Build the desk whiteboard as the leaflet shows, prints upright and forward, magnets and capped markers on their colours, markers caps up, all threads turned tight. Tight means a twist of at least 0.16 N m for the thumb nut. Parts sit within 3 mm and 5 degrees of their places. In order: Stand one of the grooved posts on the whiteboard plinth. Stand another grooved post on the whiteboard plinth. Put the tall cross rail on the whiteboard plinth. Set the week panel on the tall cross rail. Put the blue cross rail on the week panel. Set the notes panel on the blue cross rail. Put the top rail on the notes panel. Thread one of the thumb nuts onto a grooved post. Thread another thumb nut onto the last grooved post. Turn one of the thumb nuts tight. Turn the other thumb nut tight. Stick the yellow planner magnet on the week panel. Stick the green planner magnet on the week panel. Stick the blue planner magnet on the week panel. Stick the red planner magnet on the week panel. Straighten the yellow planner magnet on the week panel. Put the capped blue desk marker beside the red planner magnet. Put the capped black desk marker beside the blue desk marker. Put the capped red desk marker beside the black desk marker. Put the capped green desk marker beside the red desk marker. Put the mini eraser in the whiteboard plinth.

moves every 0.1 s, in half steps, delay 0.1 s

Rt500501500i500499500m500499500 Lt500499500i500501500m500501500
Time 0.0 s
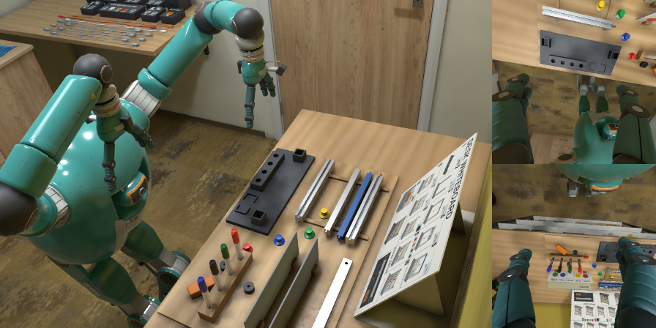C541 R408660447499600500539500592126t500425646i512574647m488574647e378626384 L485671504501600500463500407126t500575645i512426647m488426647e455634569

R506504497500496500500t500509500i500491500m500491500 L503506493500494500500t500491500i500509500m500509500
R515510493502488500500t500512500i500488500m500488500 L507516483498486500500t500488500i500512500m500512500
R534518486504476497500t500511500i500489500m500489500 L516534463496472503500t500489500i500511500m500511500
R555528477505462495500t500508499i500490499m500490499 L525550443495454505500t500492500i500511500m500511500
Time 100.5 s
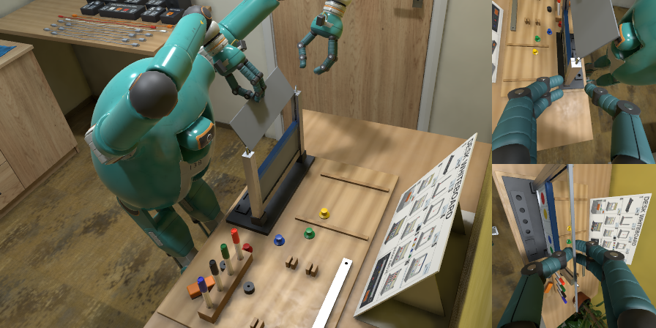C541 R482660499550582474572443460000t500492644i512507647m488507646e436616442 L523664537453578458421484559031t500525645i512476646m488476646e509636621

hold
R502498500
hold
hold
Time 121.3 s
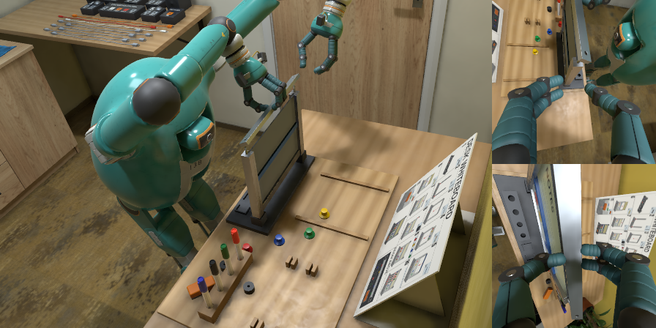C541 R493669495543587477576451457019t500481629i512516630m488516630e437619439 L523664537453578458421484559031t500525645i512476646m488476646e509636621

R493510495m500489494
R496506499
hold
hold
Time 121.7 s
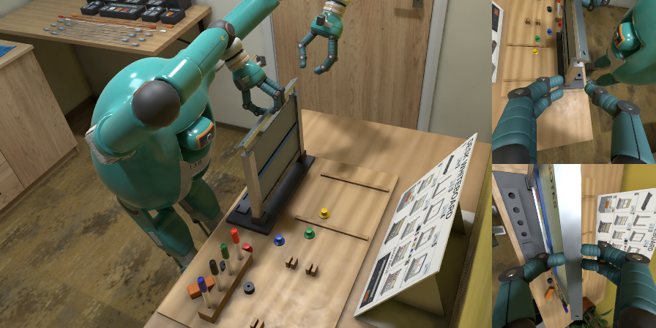C541 R492671494542587476576451456018t500481629i512516630m488516630e437619439 L523664537453578458421484559031t500525645i512476646m488476646e509636621

hold
R500502500
R500504500500498500500
R498506502
R498506502
R500506500
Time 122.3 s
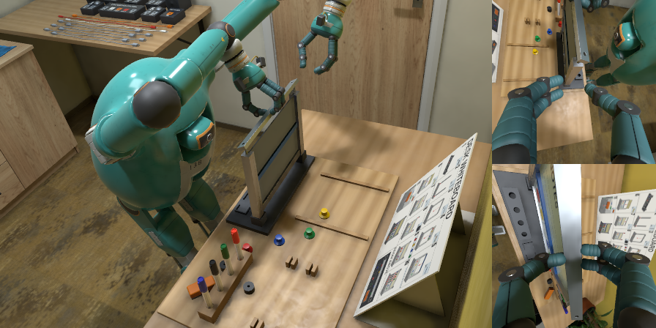C541 R491672494543587477576451457018t500481629i512516630m488516630e438619439 L523664537453578458421484559031t500525645i512476646m488476646e509636621

R500506500
R500506500
R500506500
R500506500
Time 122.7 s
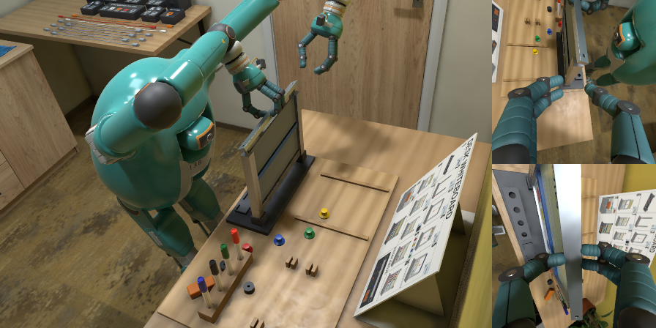C541 R491673494543587477576451457018t500481629i512516630m488516630e438620438 L523664537453578458421484559031t500525645i512476646m488476646e509636621

R500508500
R500500500
hold
hold
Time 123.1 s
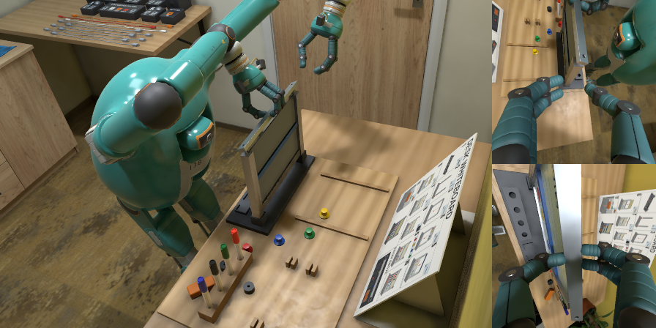C541 R491673494543587477576451457018t500481629i512516630m488516630e438620438 L523664537453578458421484559031t500525645i512476646m488476646e509636621

hold
hold
hold
R502500500507500515500
R502500498515500528500
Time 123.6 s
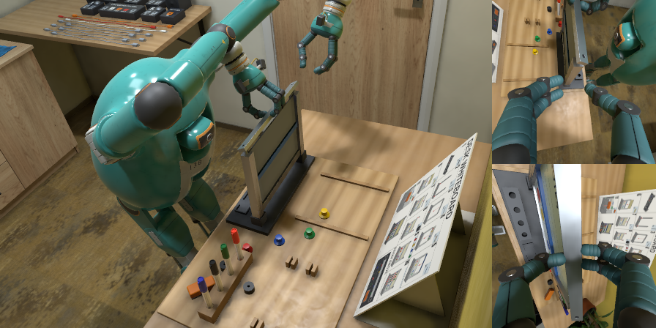C541 R491673494541588477577453457018t500481629i512516630m488516630e438621438 L523664537453578458421484559031t500525645i512476646m488476646e509636621

R504502497517500532500
R504504497517500532500
R502504500517500532500
R502506498517500532500
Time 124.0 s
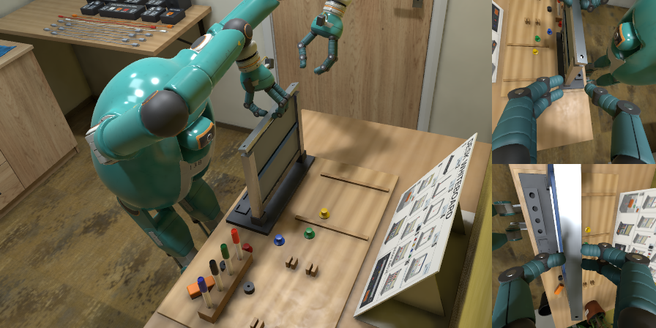C541 R491674494518598490585479452018t500481629i512516630m488516630e442626437 L523664537453578458421484559031t500525645i512476646m488476646e509636621

R502510498515500528500
R502514498512500522500
R502514500508500513500
R500512500
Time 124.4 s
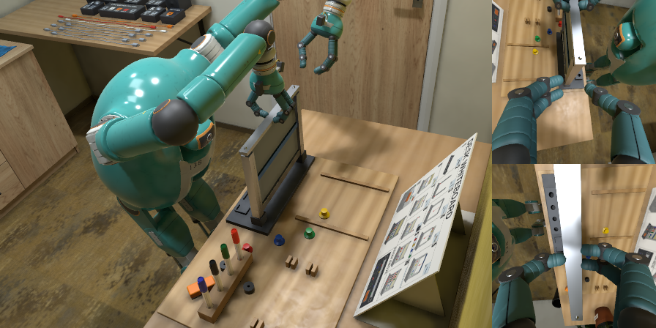C541 R491676494499600501587501451018t500481629i512516630m488516630e445631436 L524664537453578458421484559031t500525645i512476646m488476646e509636621

R498510500
R500506500
hold
R500506498
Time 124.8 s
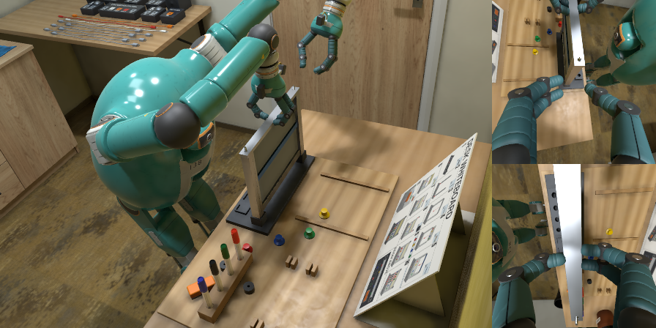C541 R491677494499600502587502451018t500481629i512516630m488516630e445632436 L523664537453578458421484559031t500525645i512476646m488476646e509636621

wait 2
R500508500t500509496i500491496m500491497
Rt500505503i500496503m500497504
Rt500488515i500517516m500517516
Rt500463519i500543519m500543519
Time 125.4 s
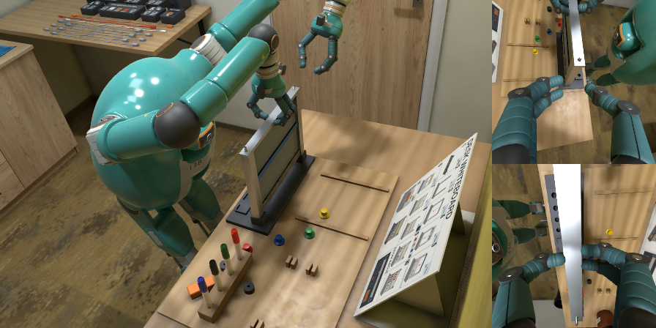C541 R491677494499600502587502451020t500480631i512517632m488517633e445632436 L523664537453578458421484559031t500525645i512476646m488476646e509636621

Rt500448512i500553511m500552511
R500498500t500461504i500538502m500538502
Rt500477497
Rt500490498i500509498m500509498
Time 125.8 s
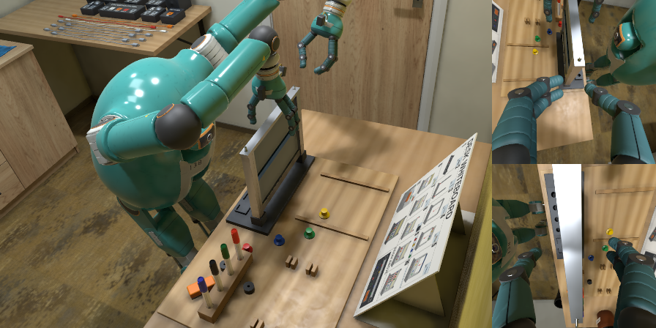C541 R491678494499600501587502451114t500434648i512565649m488565649e445632436 L523664537453578458421484559031t500525645i512476646m488476646e509636621

hold
Rt500498499
R500498500t500504500i500496500m500497500
R500486500t500512500i500488500m500489500
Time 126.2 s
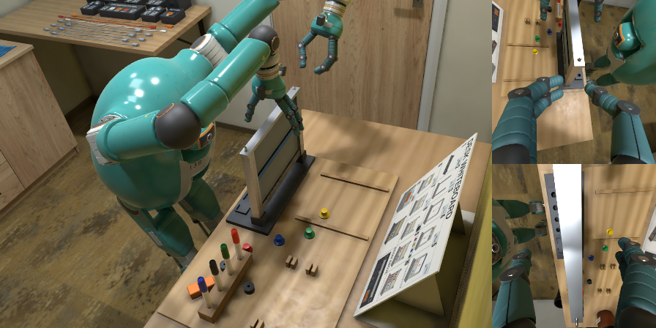C541 R491678494499600501587502451126t500425646i512574647m488573647e445632436 L523664537453578458421484559031t500525645i512476646m488476646e509636621

R500470498t500512500m500489500
R494446489500496500500t500510499i500490499m500490499e485472505
R488432476500490500500t500507499i500490499m500490499
R473448448500478498500t500505500i500489500m500490500
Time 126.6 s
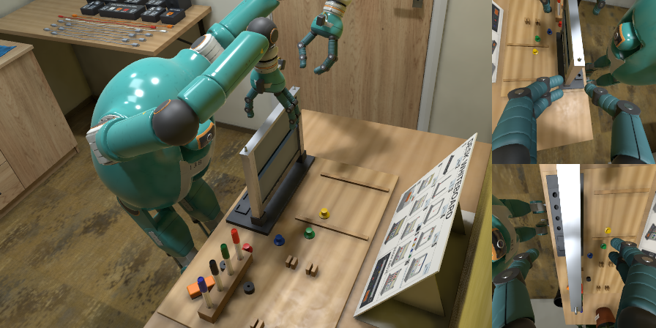C541 R490669492499600501588502453104t500439646i512560647m488560647e442627436 L524664537453578458421484559031t500525645i512476646m488476646e509636621

R461476421497468496500t500505500i500488500m500489500
R454492406497466496500t500506500i500488500m500488500
R450498407497466496500t500508500i500488500m500489500e424510431
R449502411497470496500t500508500i500488500m500488500e416498443
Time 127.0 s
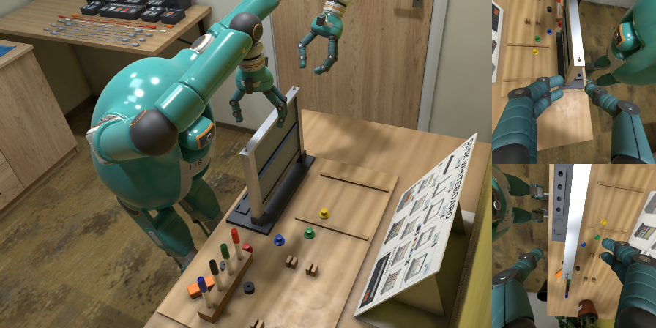C541 R482664475502600501597499474084t500445646i512546647m488547647e429629422 L523664537453578458421484559031t500525645i512476646m488476646e509636621

R445506414498474498500t500509500i500488500m500488500e414508445
R444516416498474498500t500509500i500488500m500488500
R444528418498470498500t500509500i500489500m500488500
R447538425495460497500t500509500i500495500m500495500
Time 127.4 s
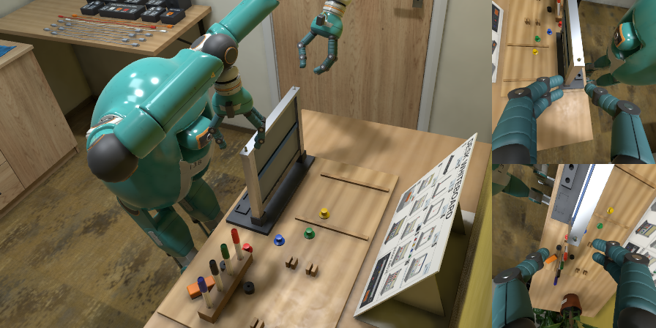C541 R469666456504600500600496496060t500456646i512532647m488533647e409634410 L523664537453578458421484559031t500525645i512476646m488476646e509636621

R451550433493450497500t500511500i500495500m500495500
R458556444491446497500t500512500m500497500
R466562453491442495500t500502499m500497499
R467570461491440495500t500508498i500492498m500491498
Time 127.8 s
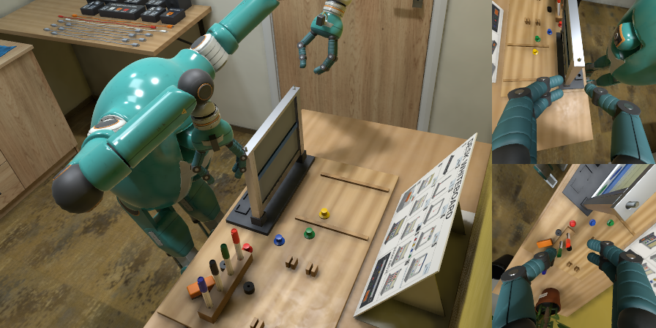C541 R459678442508600498594493534041t500468646i512526647m488527647e392642404 L523664537453578458421484559031t500525645i512476646m488476646e509636621

R468574467491440497500t500502500i500499500m500499500
R469578473489442498500t500511498i500494499m500494499
R470582478489442496500t500501501i500504501m500503501
R470584480489442498500t500500501
